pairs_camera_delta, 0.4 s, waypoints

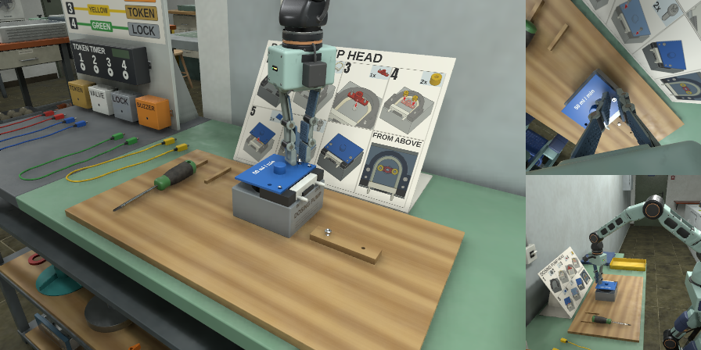R 63 -42 684, 1 89 46, 91 -20 37, 15. Base. Camera 1191, 0 -89 -45

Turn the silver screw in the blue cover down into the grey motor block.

position x=-4 y=+2 z=-5 rotation rx=-0.1 ry=-48.8 rz=-25.0 | base forward=+0 left=+0 turn_left=+0.0
